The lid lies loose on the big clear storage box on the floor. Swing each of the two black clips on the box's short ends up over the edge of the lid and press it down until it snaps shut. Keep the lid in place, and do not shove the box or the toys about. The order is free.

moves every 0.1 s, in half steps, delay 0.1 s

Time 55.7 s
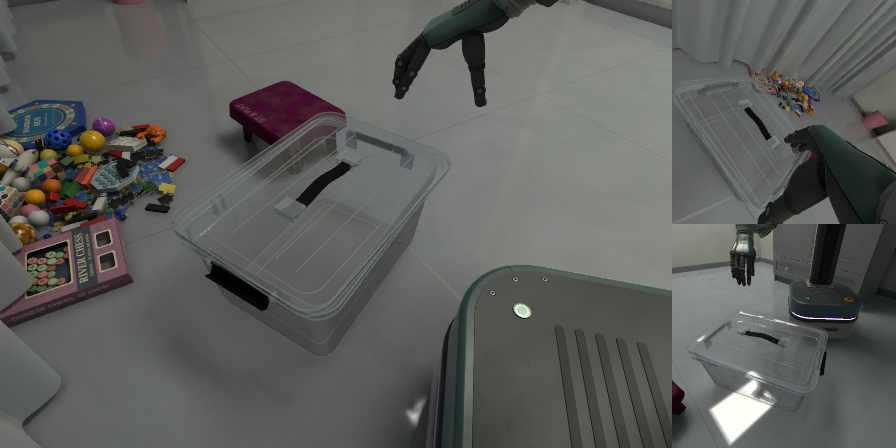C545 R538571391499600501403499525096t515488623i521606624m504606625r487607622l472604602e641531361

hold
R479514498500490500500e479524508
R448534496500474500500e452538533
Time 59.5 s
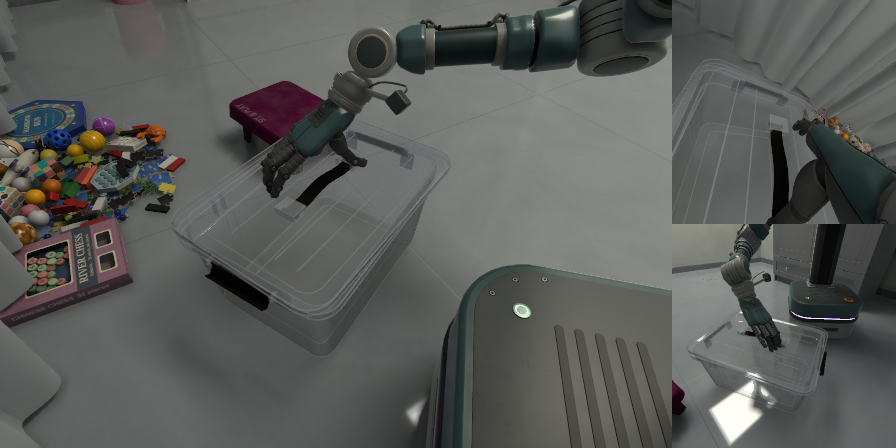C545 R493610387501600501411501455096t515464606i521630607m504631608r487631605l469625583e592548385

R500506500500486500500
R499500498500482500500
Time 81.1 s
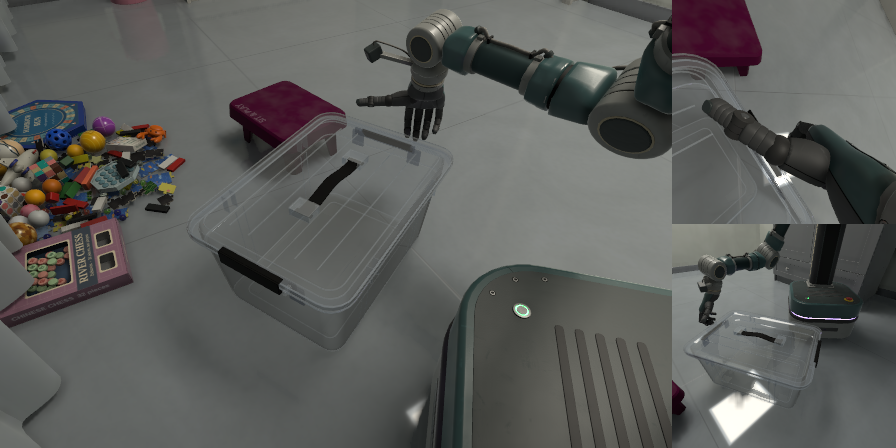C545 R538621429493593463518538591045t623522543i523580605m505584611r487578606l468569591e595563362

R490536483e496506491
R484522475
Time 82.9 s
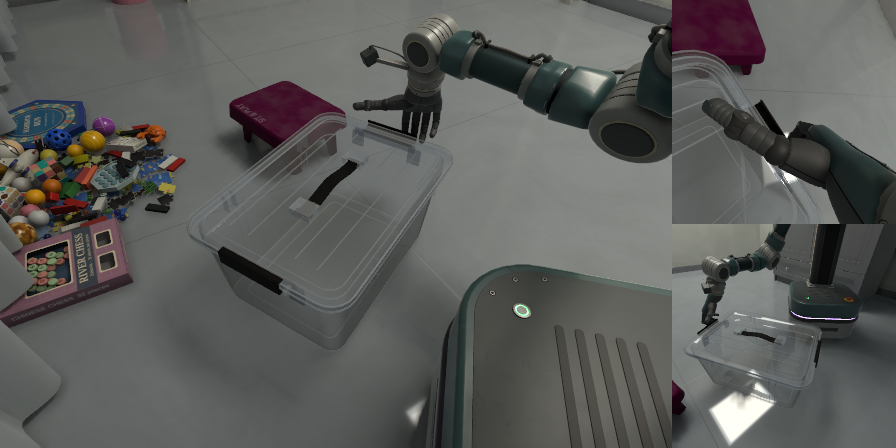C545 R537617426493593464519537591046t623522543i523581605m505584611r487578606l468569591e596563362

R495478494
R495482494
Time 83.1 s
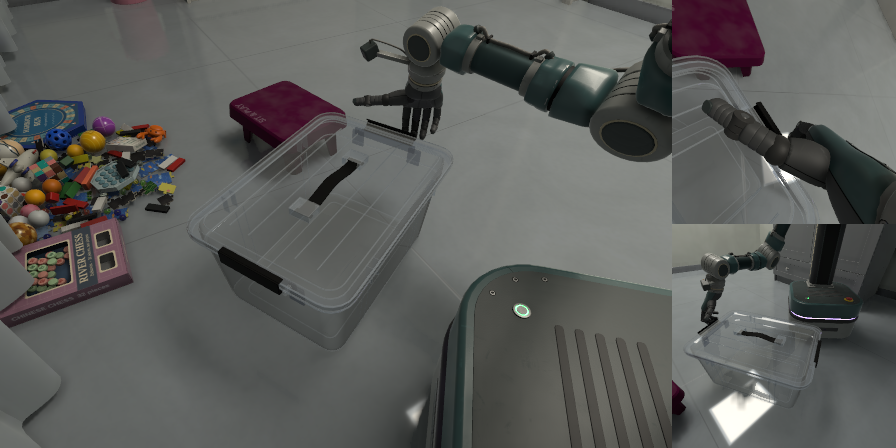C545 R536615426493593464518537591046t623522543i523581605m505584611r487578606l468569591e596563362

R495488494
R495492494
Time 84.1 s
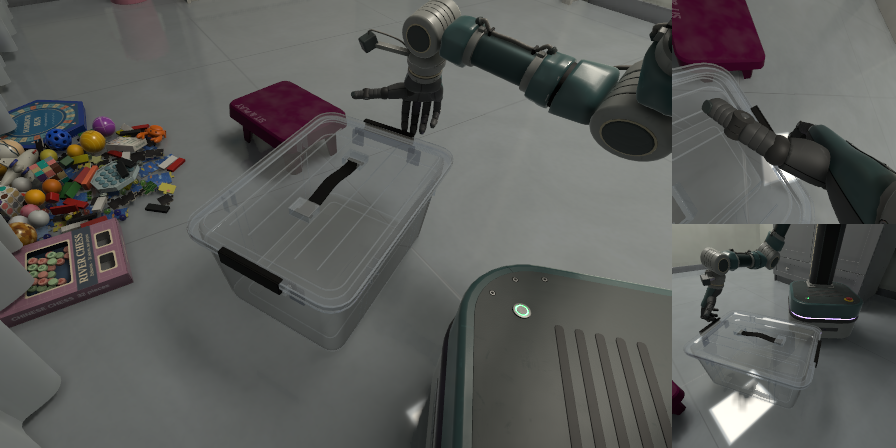C545 R536609426493593464518537591045t623522543i523581605m505584611r487578606l468569591e597562363

R508414511
R507404510
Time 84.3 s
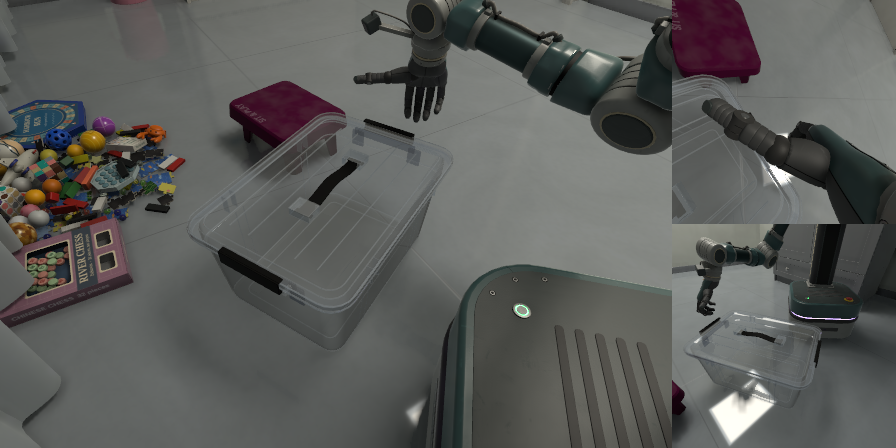C545 R537600427493593464519537591045t623522543i523581605m505584611r487578606l468569591e597561365

R506400511e501478539
R506400511e499474543
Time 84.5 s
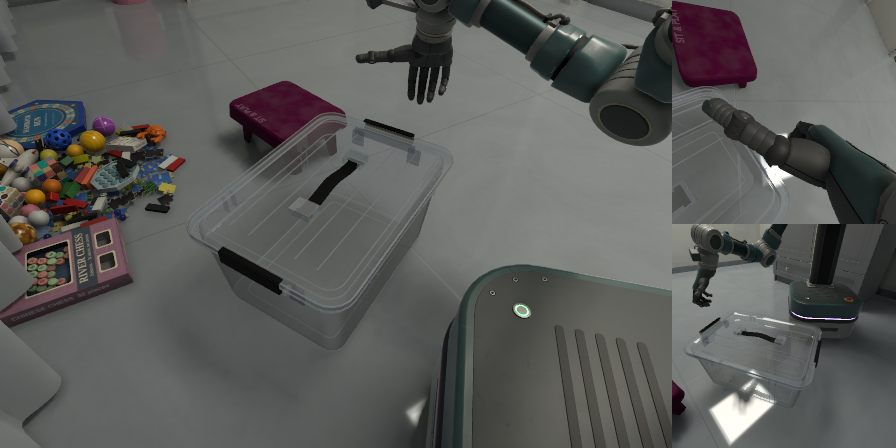C545 R538590428493593464518537591045t623522543i523581605m505584611r487578606l468569591e597559369

R506406511
R505440506
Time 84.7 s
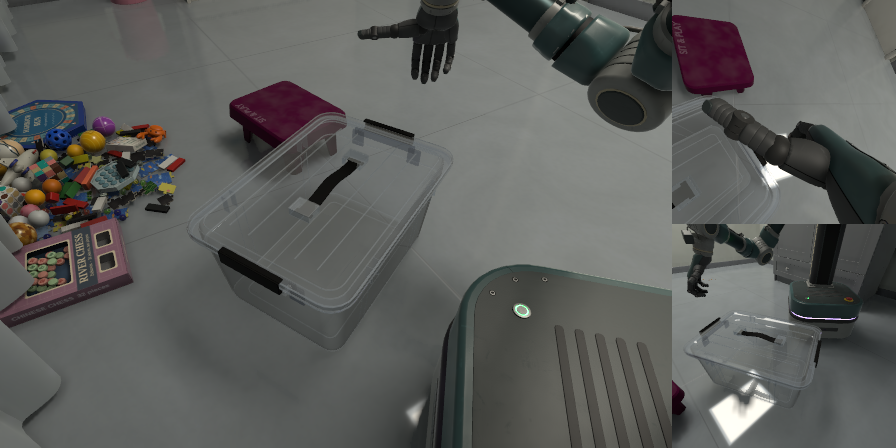C545 R538580429493593464519537591045t623522543i523581605m505584611r487578606l468569591e597556373

R503476500
hold
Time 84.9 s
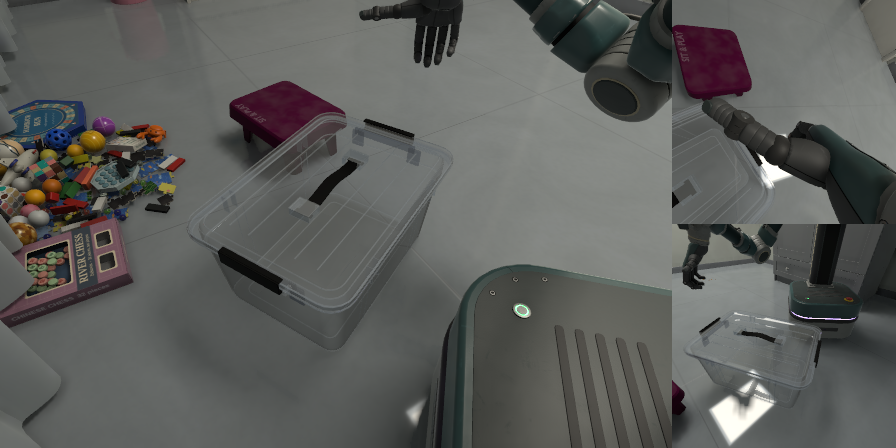C545 R539578429493593464518537591045t623522543i523581605m505584611r487578606l468569591e597556374

hold
R500500500
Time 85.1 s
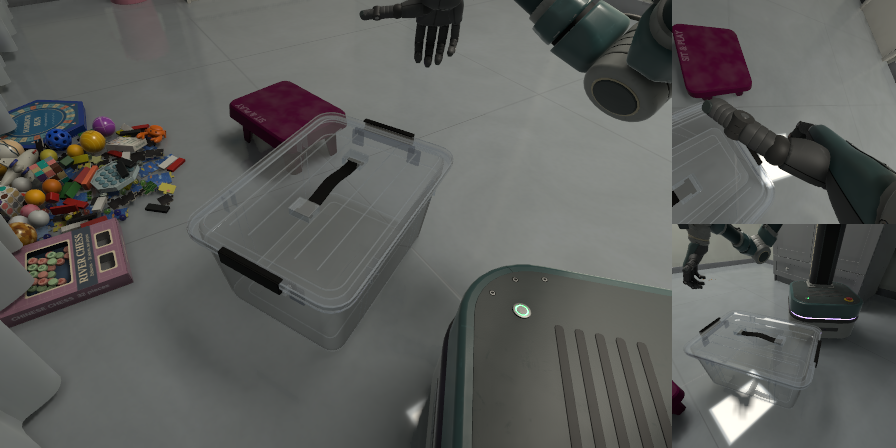C545 R539577429493593464518537591045t623522543i523581605m505584611r487578606l468569591e597556374

hold
hold
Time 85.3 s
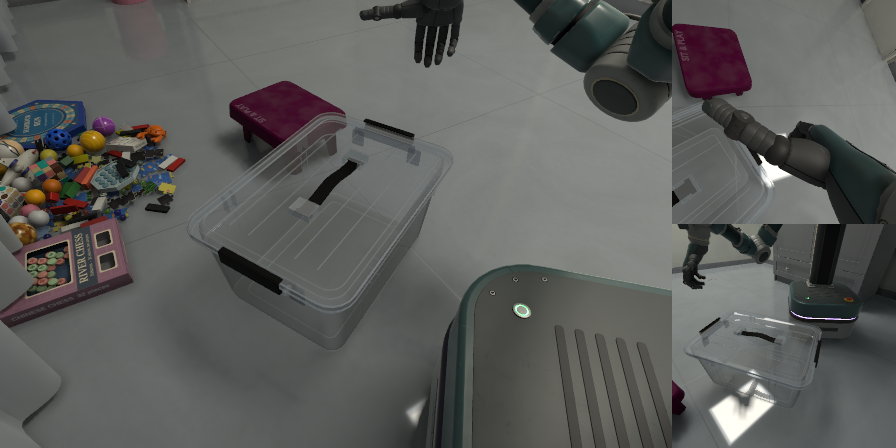C545 R539578429493593464518537591045t623522543i523581605m505584611r487578606l468569591e597556374

hold
hold
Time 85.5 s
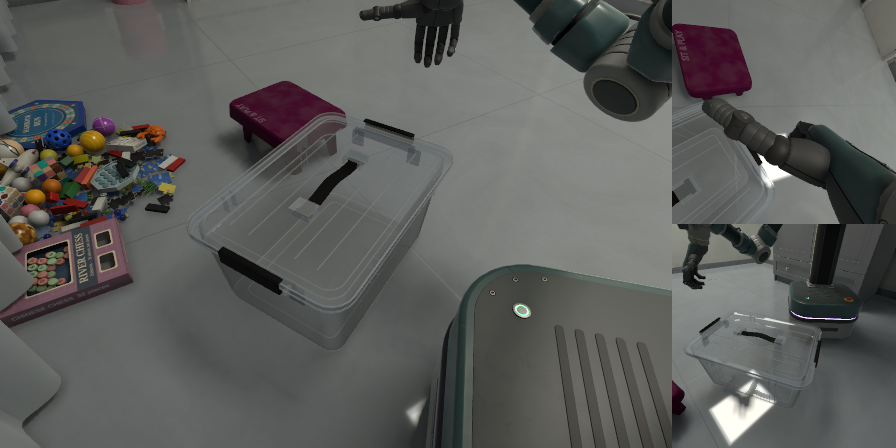C545 R539578429493593464518537591045t623522543i523581605m505584611r487578606l468569591e597556374

hold
hold
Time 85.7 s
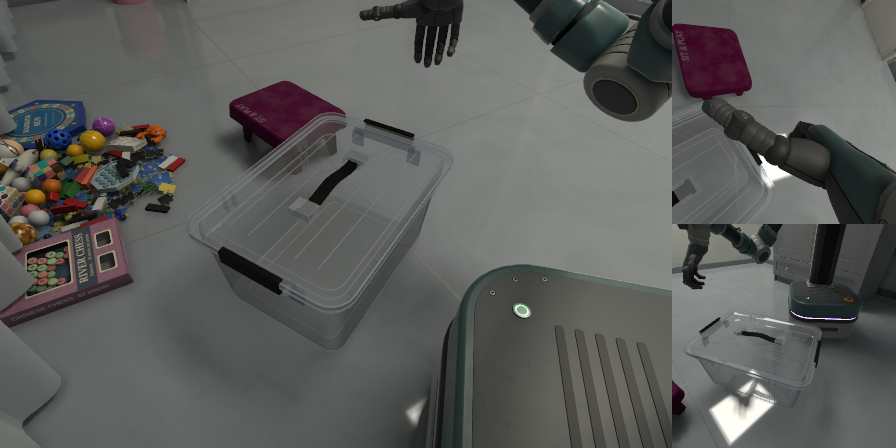C545 R538578429493593464518537591045t623522543i523581605m505584611r487578606l468569591e597556374

done
